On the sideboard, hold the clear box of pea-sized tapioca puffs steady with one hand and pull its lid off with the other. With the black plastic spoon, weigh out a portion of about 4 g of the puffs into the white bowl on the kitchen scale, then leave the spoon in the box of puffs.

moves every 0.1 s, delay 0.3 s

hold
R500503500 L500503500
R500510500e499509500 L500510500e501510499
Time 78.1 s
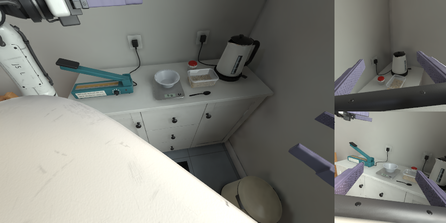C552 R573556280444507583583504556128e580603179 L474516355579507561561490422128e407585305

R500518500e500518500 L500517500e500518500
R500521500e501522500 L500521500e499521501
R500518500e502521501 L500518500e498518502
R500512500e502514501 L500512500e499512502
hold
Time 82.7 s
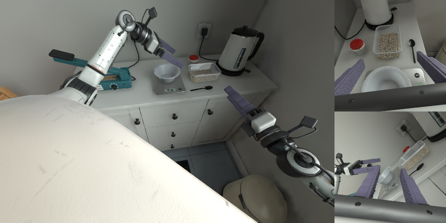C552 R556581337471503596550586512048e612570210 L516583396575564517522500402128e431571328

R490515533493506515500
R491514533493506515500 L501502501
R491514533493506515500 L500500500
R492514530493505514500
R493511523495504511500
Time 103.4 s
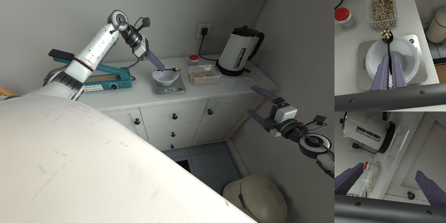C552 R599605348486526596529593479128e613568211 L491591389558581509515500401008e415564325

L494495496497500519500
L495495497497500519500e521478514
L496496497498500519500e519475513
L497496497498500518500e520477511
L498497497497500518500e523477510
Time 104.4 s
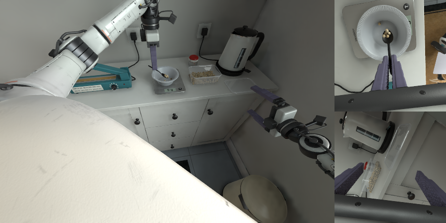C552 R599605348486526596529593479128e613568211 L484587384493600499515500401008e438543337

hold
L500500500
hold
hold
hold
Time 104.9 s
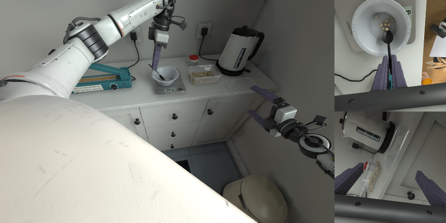C552 R599605348486526596529593479128e613568211 L483587384477597497515500401008e443538338

hold
hold
hold
L504492502501498496500e495491500
L510484505502495492500e494485501
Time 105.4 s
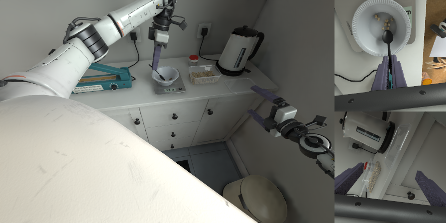C552 R599605348486526596529593479128e613568211 L483587384478597497515500401008e443538338

L520479507503493488500e500482501
L532480510504492487500e508484501
L543488511505493491500
L551499510505495495500
L554505510506496497500
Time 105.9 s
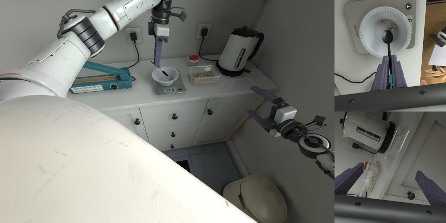C552 R599605348486526596529593479128e613568211 L490580386491600499523501403008e444532338

L554505510506496497500
L552507510506497497500
L549511510506497497500
L536521508505498498500
L523530506504499499500
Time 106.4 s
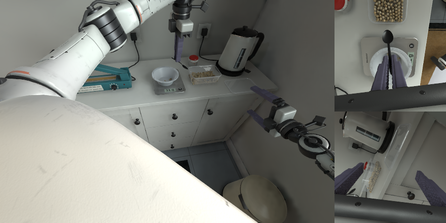C552 R599606348486526596529593479128e613568211 L518580392499600507532507406008e468529336

L514531505503500500500
L512526503503500500500
L512520503504500500500
L512517503505500499500
L513514506503501494500
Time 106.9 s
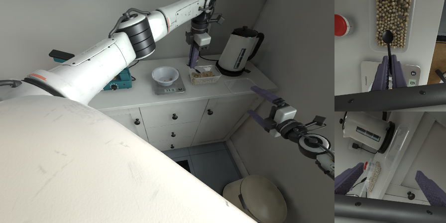C552 R599606348486526596529593479128e612568211 L533593395501599514535513407008e481534331

L515513508500502488500
L516511510499501483500
L517510510498501481500
L516509510499502481500
R500500500 L513508508500502482500
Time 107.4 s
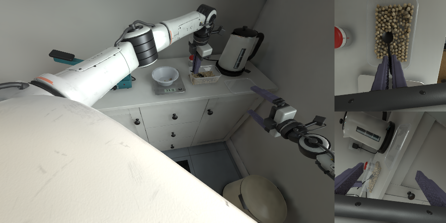C552 R599606348486526596529593479128e612568211 L541602398513597518535513407008e478540332

L507503505502501482500
L502497502504501482500
L496489498504503484500
R500500500 L492482496503504488500
L492481496502504493500
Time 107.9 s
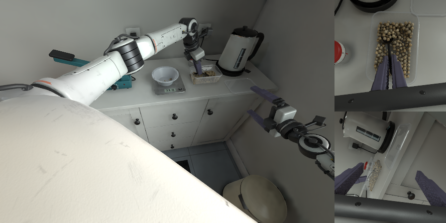C552 R599606348486526596529593479128e612568211 L547605402546587518535501406008e461550336

L493484496501504497500
L496491497
L498497499
hold
hold
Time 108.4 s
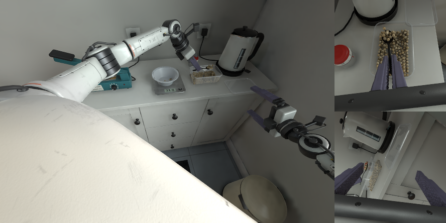C552 R599606348486526596529593479128e612568211 L543596400560578519529500404008e448552337

hold
hold
L497499500499502504500
L494498500498503508500
L492498500497503512500
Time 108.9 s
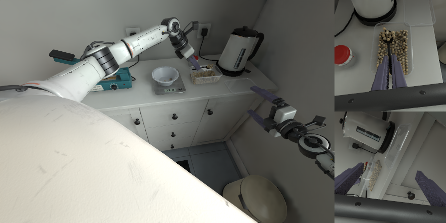C552 R599606348486526596529593479128e613568211 L543596400560578518529500404008e448552337

L491498500496504513500
L492497500497504512500
L494498500498503510500
L497499500499501506500
hold
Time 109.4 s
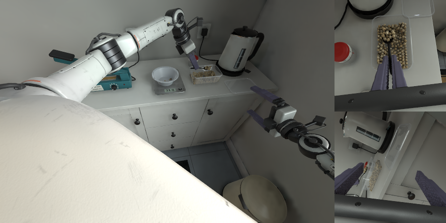C552 R599606348486526596529593479128e612568211 L539595400546588511523500403008e460544337

L500500501500500501500
hold
hold
hold
L499500500
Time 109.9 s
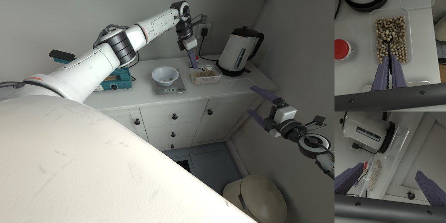C552 R599605348486526596529593479128e613568211 L538595400539592509521500402008e465541336

hold
hold
hold
hold
hold
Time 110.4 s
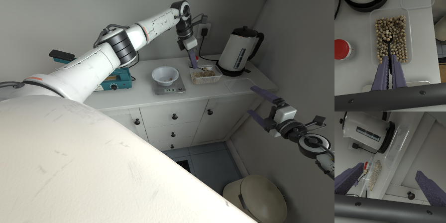C552 R599606348486526596529593479128e613568211 L538595400539592509521500402008e464541336

L495499498501501496500
L488498497501502492500
L479497495501503487500
R500500500 L475496493502504485500
L469496492502504486500
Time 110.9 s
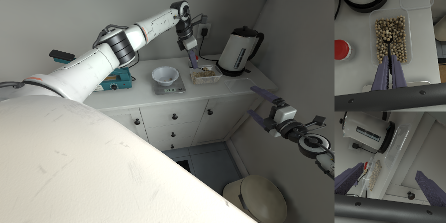C552 R599606348486526596529593479128e612568211 L537595399543590509520501402008e456544338

L464496491502503489500
L461498490501502494500
L460499490
L460499491499501501500
L459499491
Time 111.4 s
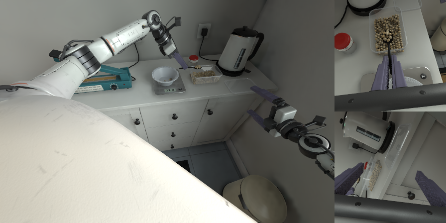C552 R599605348486526596529593479128e613568211 L520593395562577510515501401008e425551333

L459500491499500502500
L461500491499500502500
L466498493499500506500
L471497495498500511500
L480496497497500516500
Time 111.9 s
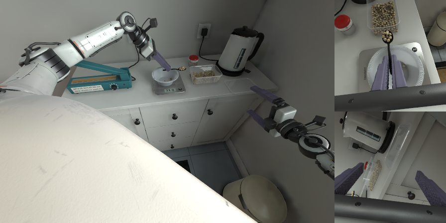C552 R599605348486526596529593479128e613568211 L498592390562578509515500401008e407548326

L487496499497501518500
L492496500497500519500
L494496500497500519500
R500500500 L495495501498500519500
L496496501498500519500
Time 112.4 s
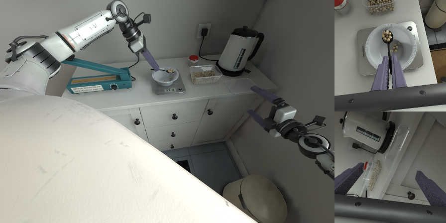C552 R599606348486526596529593479128e613568211 L486590388541591505514500401008e413544330

L497497501498500518500
L497497501497500518500
L497498501497500518500
L499498501498500518500
L499499501499500516500e530486505
